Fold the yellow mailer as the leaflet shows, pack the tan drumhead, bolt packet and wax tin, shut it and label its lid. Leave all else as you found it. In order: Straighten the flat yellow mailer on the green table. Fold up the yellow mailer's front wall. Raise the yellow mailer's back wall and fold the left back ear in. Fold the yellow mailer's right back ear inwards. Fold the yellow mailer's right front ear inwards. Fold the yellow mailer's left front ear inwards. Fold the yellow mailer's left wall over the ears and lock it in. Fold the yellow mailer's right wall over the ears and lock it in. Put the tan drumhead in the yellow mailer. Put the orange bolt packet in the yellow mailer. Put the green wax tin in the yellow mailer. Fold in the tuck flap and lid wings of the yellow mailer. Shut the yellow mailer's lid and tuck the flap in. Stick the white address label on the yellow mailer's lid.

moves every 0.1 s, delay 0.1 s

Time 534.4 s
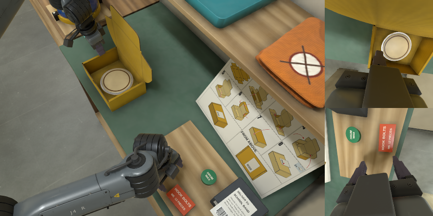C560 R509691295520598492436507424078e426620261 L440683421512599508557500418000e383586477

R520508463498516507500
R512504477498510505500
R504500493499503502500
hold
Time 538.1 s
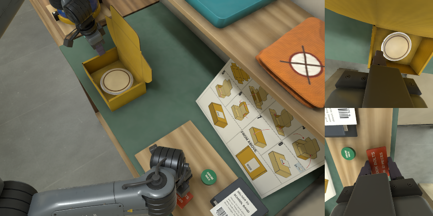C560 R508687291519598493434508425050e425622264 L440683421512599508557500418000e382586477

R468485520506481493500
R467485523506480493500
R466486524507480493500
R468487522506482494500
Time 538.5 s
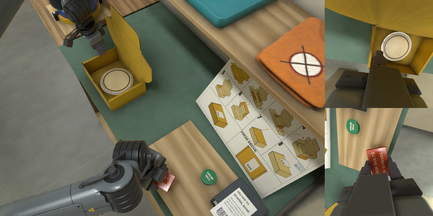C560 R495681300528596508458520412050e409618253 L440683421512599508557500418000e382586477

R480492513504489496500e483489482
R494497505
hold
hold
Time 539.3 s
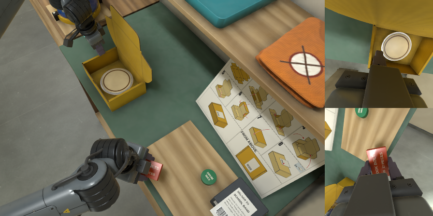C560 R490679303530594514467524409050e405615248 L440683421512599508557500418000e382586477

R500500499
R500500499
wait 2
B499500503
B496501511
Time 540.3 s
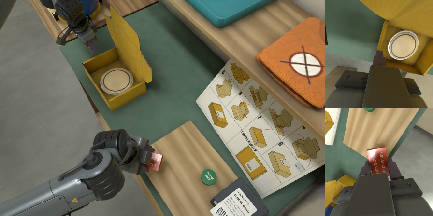C560 R489679313529594517477524406050e410615250 L428683426511599509565500424000e364586475

B476505562
B474505568
B472505572
B471505575
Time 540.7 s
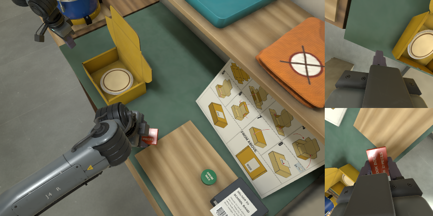C560 R485679335525594522497524403050e421615257 L402683432509599511579500439000e329586467

B471505575
B472506573
B473506570
B475505565
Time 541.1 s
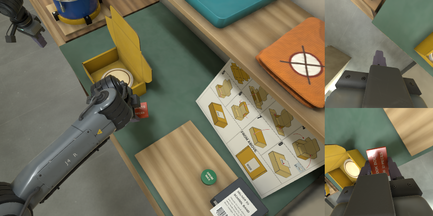C560 R475679357519594527519524405050e431615266 L372683432506599513591500459000e294586450

B478504558
L501500499 B481504550
B485503540
B489502529
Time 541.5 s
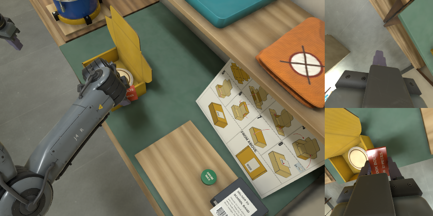C560 R465679371514594530535524409050e436615273 L351683428504599514597500475000e272586434

B493502517
B497501506
hold
hold
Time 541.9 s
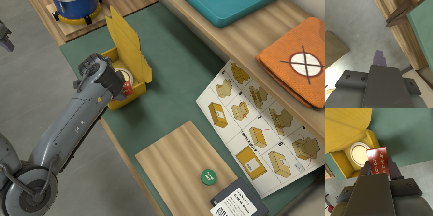C560 R464679372513594531536524410050e437615275 L348683427503599514597500477000e268586430

hold
hold
R491502519498500499500
R483504538496501498500
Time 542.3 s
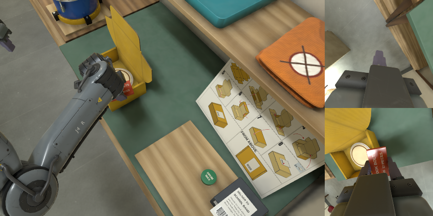C560 R463680375514595529536523410050e437617278 L349683426503599514597500477000e268586430

R478503547496501498500
R478503545496501498500
R480504543496501498500
R480505543497501498500
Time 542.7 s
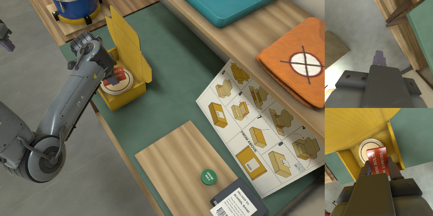C560 R453682395517596523536515408050e435624298 L348683427503599514597500477000e268586430

R482508539496501499500
R486514531495501499500
R490523520494500500500
R495531509493500501500e507497527
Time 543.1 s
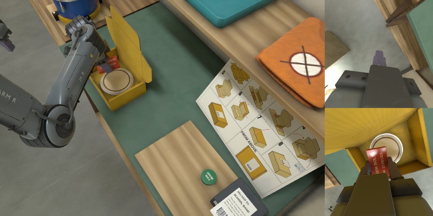C560 R447691410518597513535506406050e437624315 L348683427503599514597500477000e268586430

R498534503493500502500e506496522
R500531501494500502500e504496518
R500524500
R500516499499500500515
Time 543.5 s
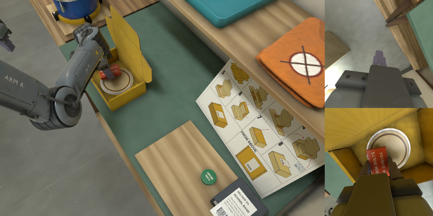C560 R446703410516598506534500406050e439623323 L348683427503599514597500477000e268586430

R500507499500500500500
hold
R500500500
hold
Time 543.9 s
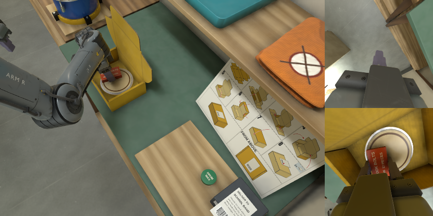C560 R446704410517598506534500406058e440622324 L348683427503599514597500477000e268586430

hold
R500498500
R500484500
R499470500
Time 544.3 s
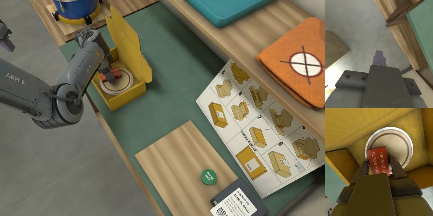C560 R447701410516598506534500406065e439623323 L348683427503599514597500477000e268586430

R499465500
R500467500
R501480500
hold
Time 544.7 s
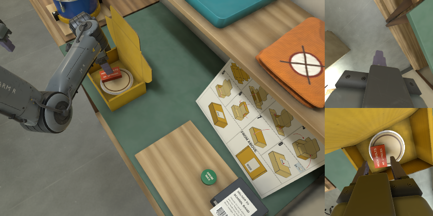C560 R446688410516598506534500406065e431625321 L348683427503599514597500477000e268586430

hold
R500500501
hold
hold
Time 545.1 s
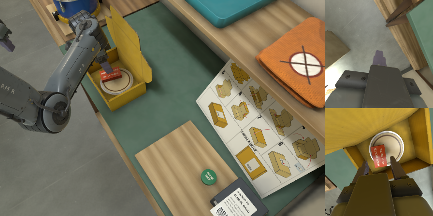C560 R446688410516598506534500406065e431625322 L348683427503599514597500477000e268586430

R506491489504502503503 L513496506503509497510
R514483478509505505506 L527493513506519494514
R521487466511507506500e482505461 L532492515506522492500
R525493460512507506507e485502459 L531492514506521492520
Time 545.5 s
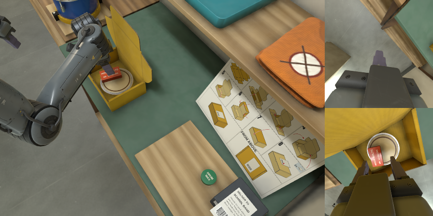C560 R452683401511598516528513405071e425627311 L358680431515597518589495455000e272587440

R525498461508506503500e491499462 L531492513507521493500
R524499463503505499500e497497468 L531491513507522493521
R525499463502504497500 L531491514506522492500
R525500462502504498503 L531491514506522492507
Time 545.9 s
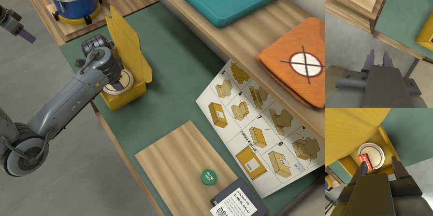C560 R463682384512596524520521404072e423626295 L372676438532592520568492428027e276587449

R526501460501504498500 L531491512506521493500
R526500461501504498500 L530491513506521493507
R527501461501504498500 L530491512507521492500
R528502462501504497503e506487469 L530491511507521492506
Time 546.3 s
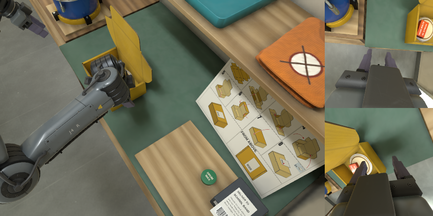C560 R474683367516595525515523404075e423622282 L385672443549586516540494409041e281586458

R529502462501504497500e507486470 L530491509506522493500
R530502463501504498500e506487476 L531490509506522493503
R531504464499505499500 L532489509505522495500
R531504465497505500500 L533489506503522497500
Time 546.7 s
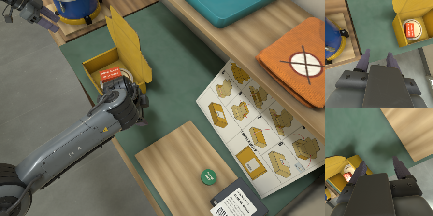C560 R488684350521595524509523403078e426616271 L399668447560580504507501400050e287585466

R532504467496505501500 L534488505502523499500
R533505468496505502500 L533489504502523501500
R534506468495506501500 L533488502502523502500
R535507468495506501500 L533488501502524503500
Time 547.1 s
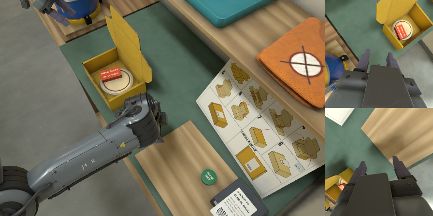C560 R502686335521596517501517401078e433614271 L414663448559580486471504404050e300591472

R535507468495505502500 L532488501502524503500
R536506469495505501500 L533487501502524502500
R536506469495505501500 L533487501502524502500
R535507469496505501500 L532487502502523503500
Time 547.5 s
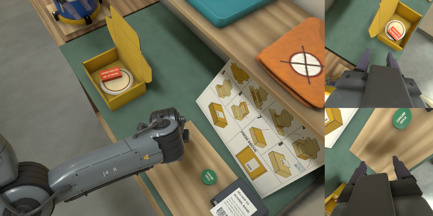C560 R520690319519598507492509401078e442612272 L431657449546583467435506424050e323597478

R536507469496506501500 L532487502502523503500e560497511
R536507469495506501500 L530488502502522502500e557487513
R536507470495505501500 L518492502501514501500e535488509
R533506471495505501500
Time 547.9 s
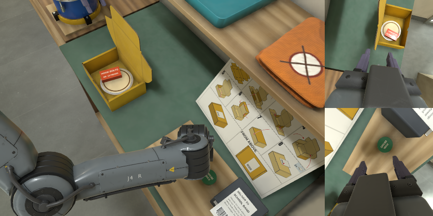C560 R537693305517598499483502401078e454607276 L441652450534584458418505444050e345593482

R518504482
hold
R499501500 L500500501
hold
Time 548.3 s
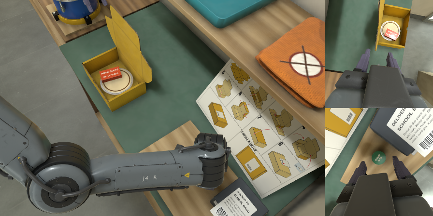C560 R539694302517598497482500402078e458605279 L441653450534584458418505443050e345593482

hold
hold
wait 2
R501514501
R501528502
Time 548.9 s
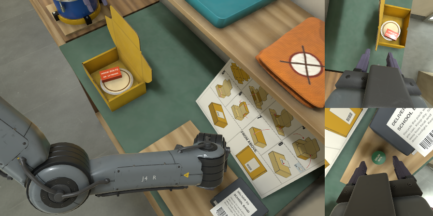C560 R539696302517598497481500402078e458606279 L441653450534584458418505443050e345593482

R500529502
R500522501500500500500
R501511500
R500503500
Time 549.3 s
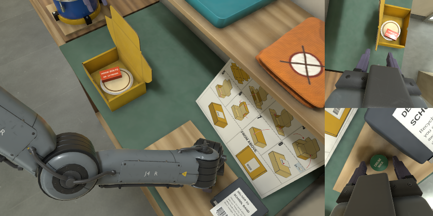C560 R540706303517599497481500402078e460607284 L441652450534584458418505443050e345593482

hold
R500500500500500500470
hold
hold
hold
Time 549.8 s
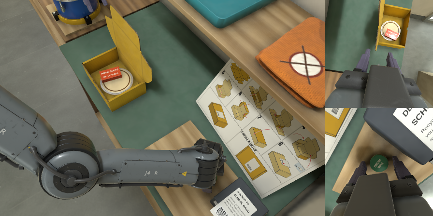C560 R540706303517599497481500402078e460607284 L441652450534584458418505443050e345593482

hold
hold
hold
hold
R499478501500500500497
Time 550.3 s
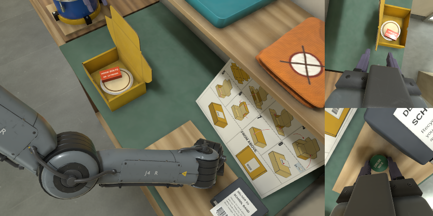C560 R540706303517599497481500402051e460607284 L441652450534584458418505443050e345593482

R497458503
R490460507501497499500
R480472516503494499500e485501481
R469484526504491499500
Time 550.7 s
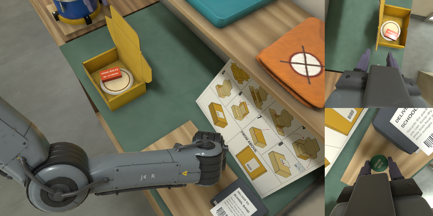C560 R536691306518598499485502401051e454607276 L441652450534584458418505443050e345593482

R464490532505489498500
R460494534505488498500
R459495534505488498500
R460495535505488498500
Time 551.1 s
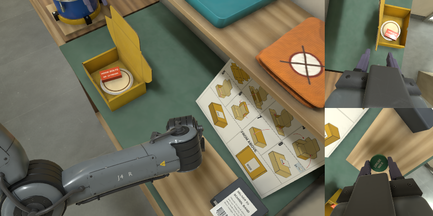C560 R518687322521597510504510401051e442610270 L441652450534584458418505443050e345593482

R460495535505488498500
R460494535506488498500
R461495535506488498500
R463496536505488497500
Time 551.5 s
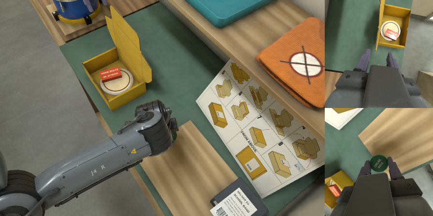C560 R502684335521595521520516403051e433612267 L441652450534584458418505443050e345593482

R464496538505488497500
R465497539502487498500
R467498539498487499500
R469498540496487499500
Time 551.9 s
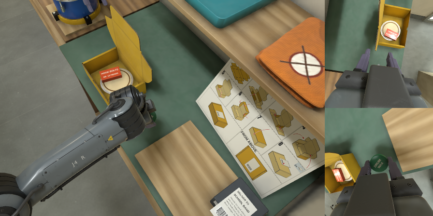C560 R486683352520594528539519410051e429615270 L441653450534584458418505443050e345593482

R469499541495486499500
R470500542495486499500
R471501543495487499500
R471501543495487499500
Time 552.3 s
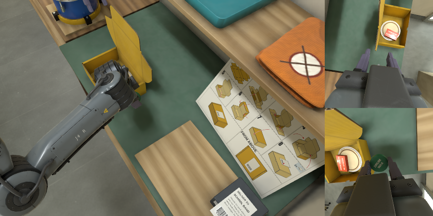C560 R473683371516595525557511419051e431621284 L441653450534584458418505443050e345593482

R472501542495487498500
R474504539495487498500
R477509535495488499500
R485520524495492501500
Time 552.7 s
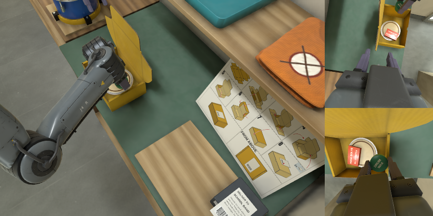C560 R460684389514597520573504431051e433625299 L441653450534584458418505443050e345593482

R492530512496497502500
R497535503496500502500
R499534500497500501500e515495507
R500527500e513496504
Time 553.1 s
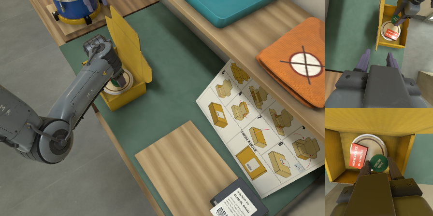C560 R457698394511598514576500435051e439623305 L441653450534584458418505443050e345593482

R502518499499501500514e507498502
R501508498
R499502500
hold
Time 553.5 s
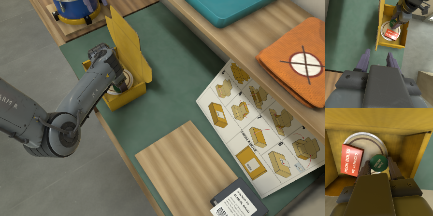C560 R457704394511599512575500434051e441623306 L441652450534584458418505443050e345593482

hold
hold
R500497500
R500484500
